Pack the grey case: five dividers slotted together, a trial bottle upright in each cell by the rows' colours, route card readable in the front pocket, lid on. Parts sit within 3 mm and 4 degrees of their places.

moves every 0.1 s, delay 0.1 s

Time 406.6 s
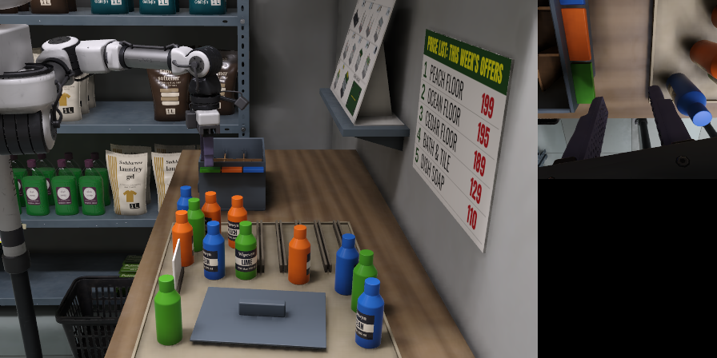C519 R462604574500600501527501404042e377547602

R479501453499490501500e499492499
R483502461500491501500
R488502472499494500500
R493502484499497500500
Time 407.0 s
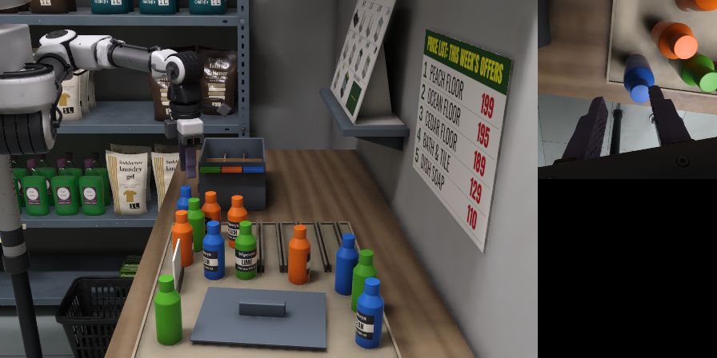C519 R454604555499600501539501408042e377544602

hold
hold
hold
R500506499
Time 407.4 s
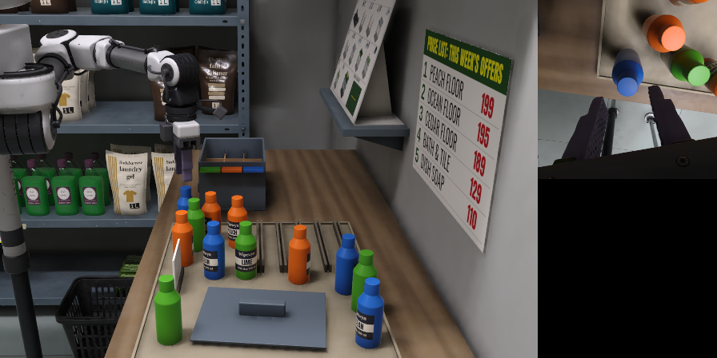C519 R453604553499600500541500409042e377543602

R499513498
R499518498
R500519498
R500516499e502504501
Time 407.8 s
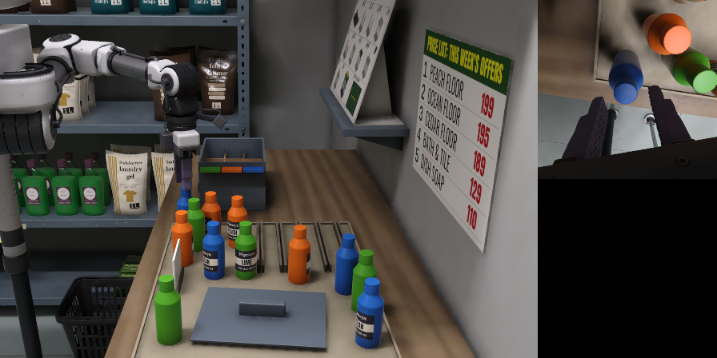C519 R452610552499600500541500409042e378546602

R500511500
R500506500
hold
hold
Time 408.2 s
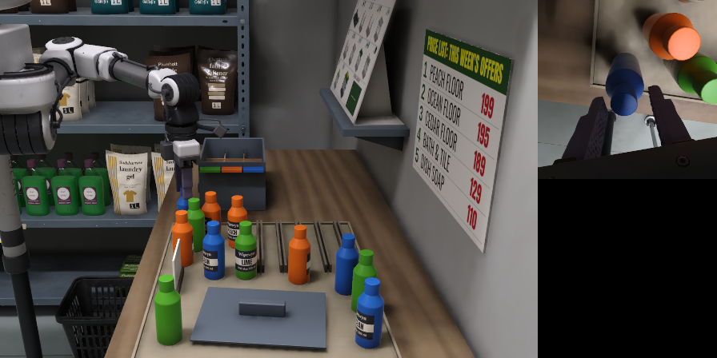C519 R452615552499600500541500409042e379547603

R500499500499500500460
R500499500499500500460
R500500500500500500460
R500500500500500500465
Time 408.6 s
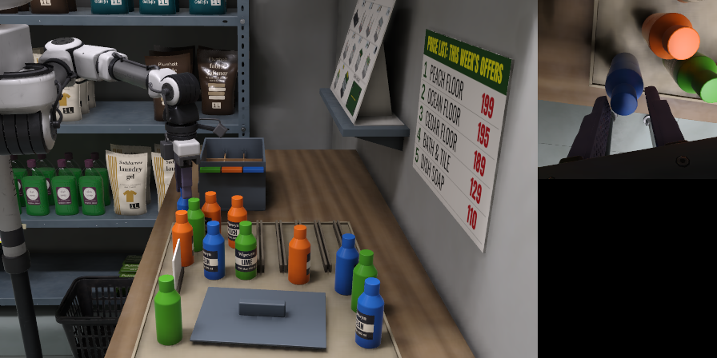C519 R452614552499600499541500409028e378548603

hold
hold
R500499500
R500492500
R500483500
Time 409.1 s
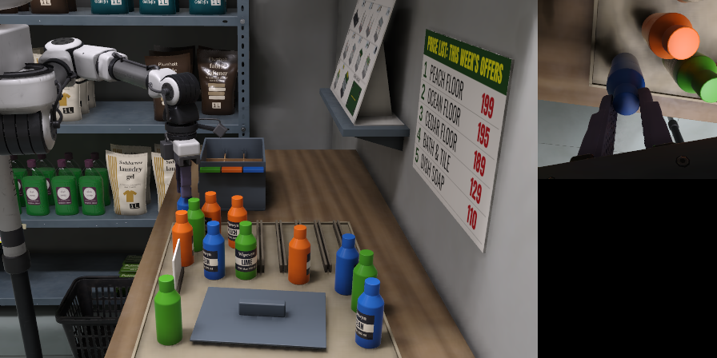C519 R452614552499600499541500409023e378548603

R500469500
R500456501
R501449502501499500500e495476494
R503449505e496475493
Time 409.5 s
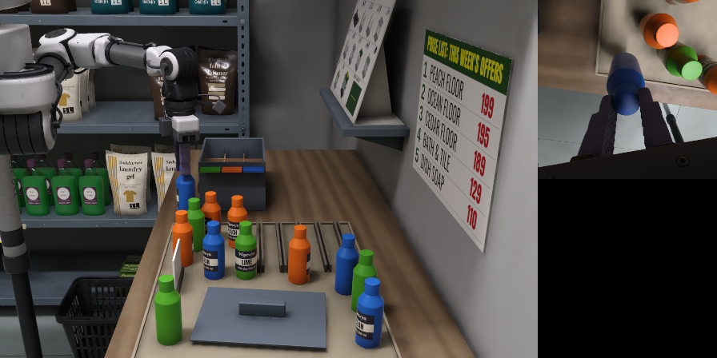C519 R453599552500600499541500409023e377543601

R507456516500498500500e496483494
R512465529500496500500e496491497
R517478541500495500500e500497499
R520489547500494500500e503500500
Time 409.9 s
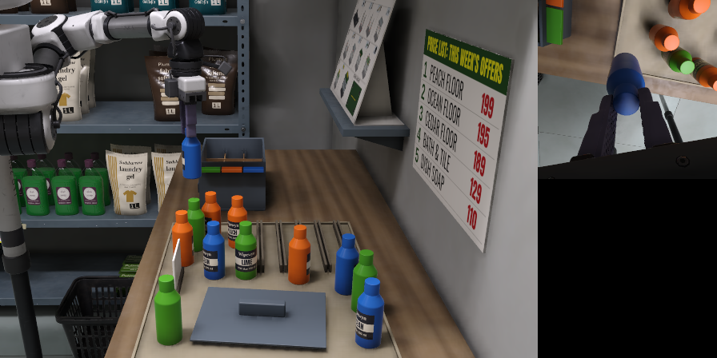C519 R456581561500600500545500411023e375535599

R521496549500494500500e505502501
R521499550501494500500e508503502
R521501550501493500500e511503502
R521501550501493500500e514504502
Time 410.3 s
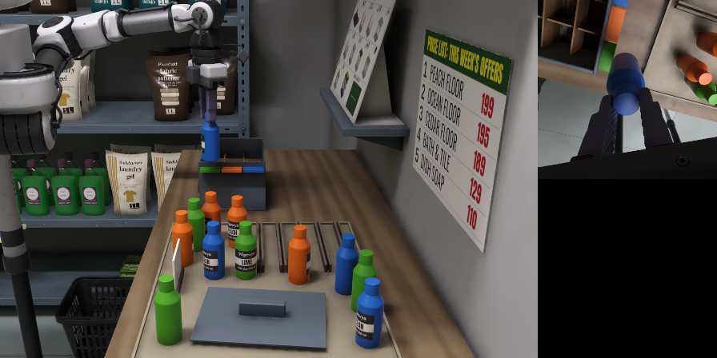C519 R465579583499600499553500415023e378536599

R521501550501494500500e516504502
R521501550501494499500e520504502
R521501550501493499500e521503501
R521501550501493500500e525503500
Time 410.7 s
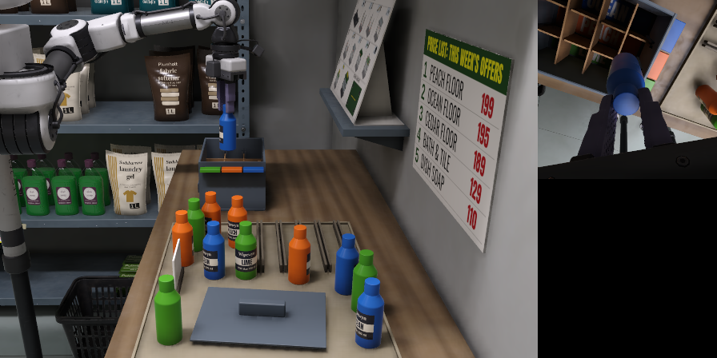C519 R474579605500600499561500421023e385538600

R521502550501494500500e528503499
R521502549501494500500e530504497
R521502548502494500500e534504495
R519503544502494500500e536505494
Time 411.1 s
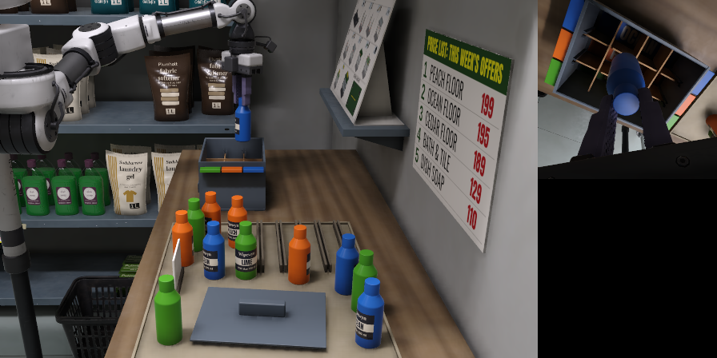C519 R483579626499600499569500427023e397539600

R514504533501495500500e530506495
R509504521e521503496
R505502510501499499500
R502500503
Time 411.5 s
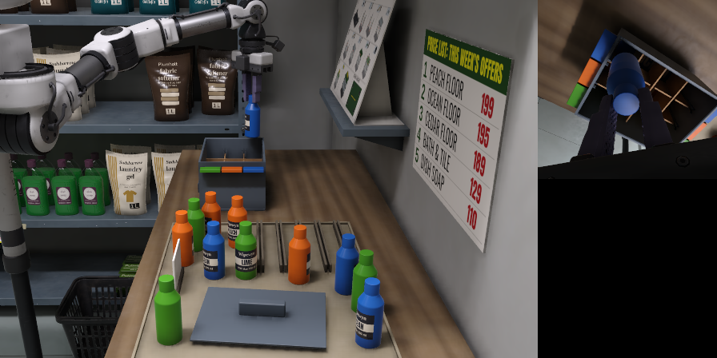C519 R488581639499600500573500431023e410541598

hold
hold
R500507500
R499515500
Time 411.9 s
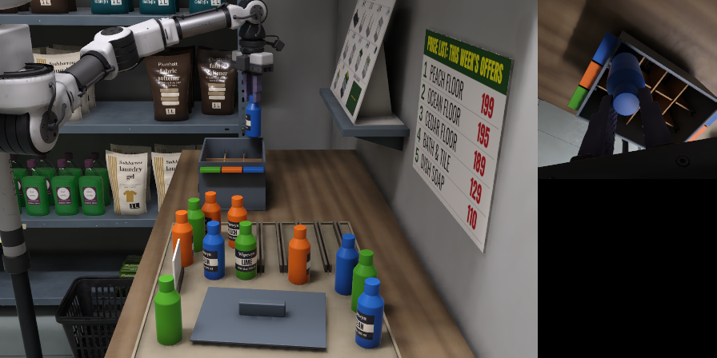C519 R488581639500600501573500431023e410541598

R499524500
R500531499499500500500
R500535499e495516505
R500536500e495515504
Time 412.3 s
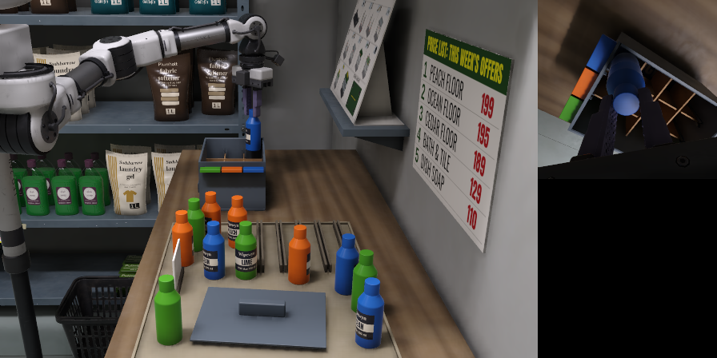C519 R488592639500600500573500431023e408546599

R500535500e496516504
R500534500e495516503
R500530500
R499524500
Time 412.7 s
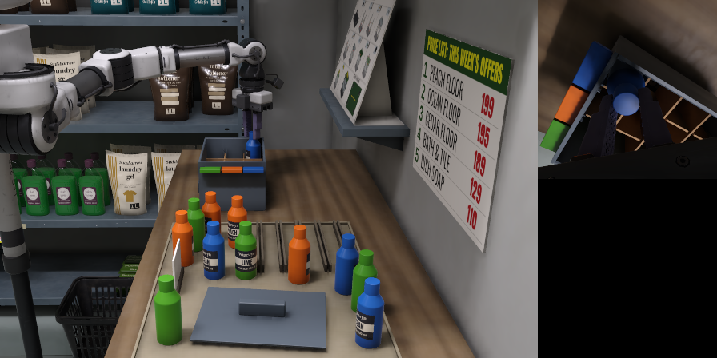C519 R488608639500600500573500431023e406553601

R500517500
R500511500
R500506500
hold
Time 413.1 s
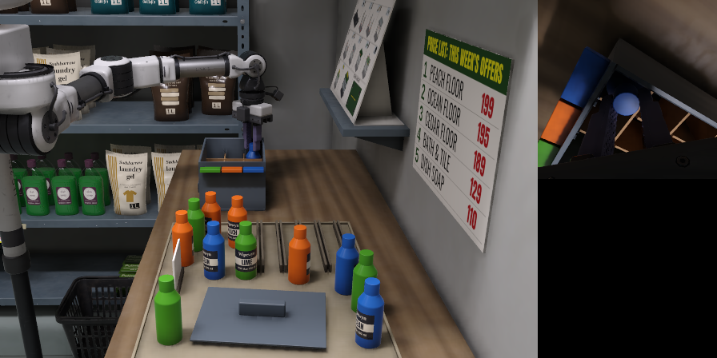C519 R488615639500600500573500431023e406558602

R500500500
hold
R500500500500500500510
R500500500500500500507
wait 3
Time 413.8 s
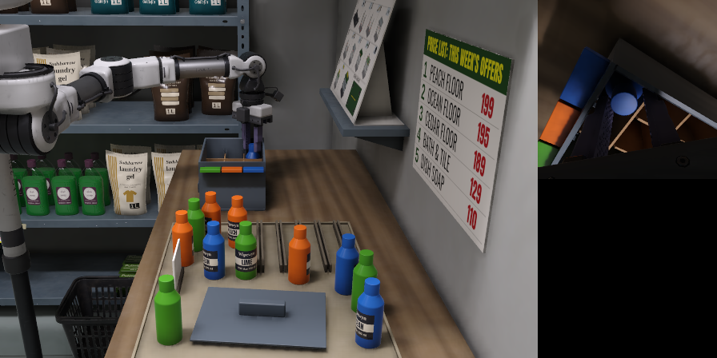C519 R488615639500600500573500431031e406558602

hold
R500499500
R500493500
R500486500
R499480498
R499477494500499500512e498485499
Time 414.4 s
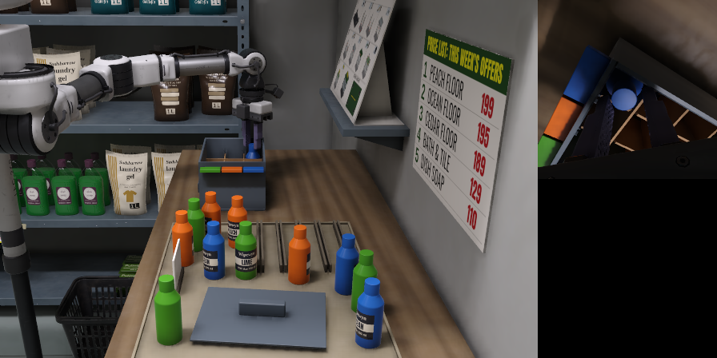C519 R488612639500600500573500431030e406557602

R496481480500498500500
R492487464500498500500
R490494454500498500500
R489498449500497500500e476492502
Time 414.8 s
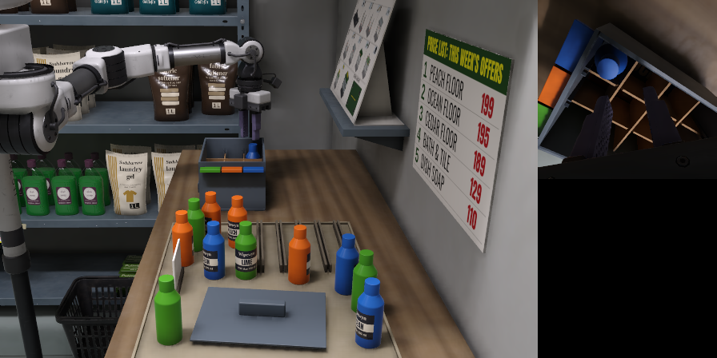C519 R486604630500600500574500433040e400552602

R489500447499497501500
R489500446499497501500
R489501446499497500500e486497501
R489501446499497500500e490494500
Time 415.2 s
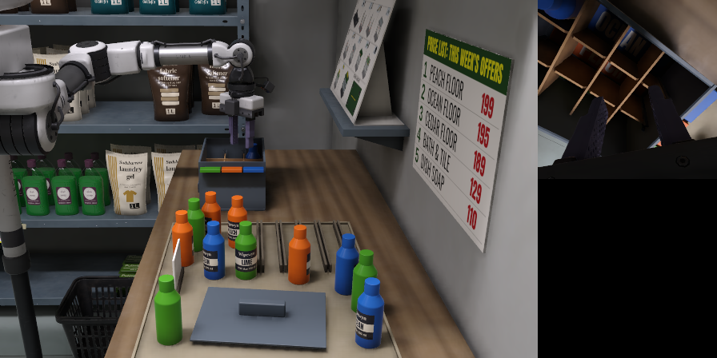C519 R481603608500600501577501436042e392550603

R489500446499497500500e494494499
R488501446499496500500e497496499
R488501447499496500500e499495499
R489500447500497500500e505493498
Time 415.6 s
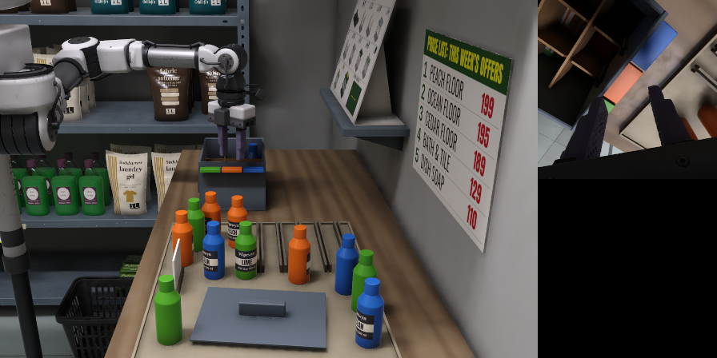C519 R476604585500600500580500440042e388547603

R489500446500497501500e509493498
R489501446499497501500e512494498
R489502449499497500500e514494497
R490502453499497500500e515494497
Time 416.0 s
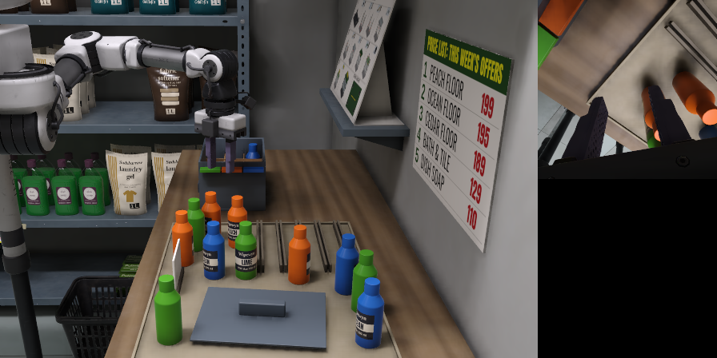C519 R472604561499600500583501444042e392544602

R492502464499498500500
R495503477
R498502489500499500500
hold
